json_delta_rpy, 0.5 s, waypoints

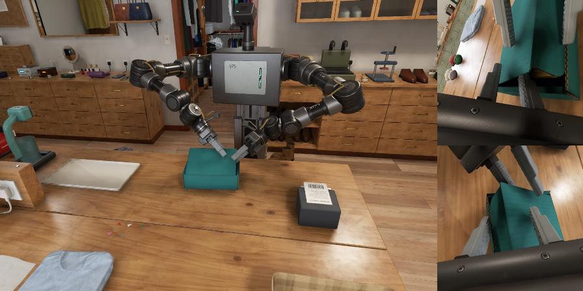R 549 -10 105, 18 71 -68, 91 15 40, 58. L 580 43 98, 68 -60 -42, -58 -9 -81, 28. Base. Camera 1479 243 638, -85 -25 -46, -27 96 -3

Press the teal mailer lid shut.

{"right": {"position": {"x": -2.5, "y": -0.6, "z": -13.0}, "rotation": {"roll": -1.4, "pitch": 6.4, "yaw": -0.2}, "grip": 0.56}, "left": {"position": {"x": -11.9, "y": 74.1, "z": 16.9}, "rotation": {"roll": -11.0, "pitch": 11.0, "yaw": 9.6}, "grip": 0.28}}
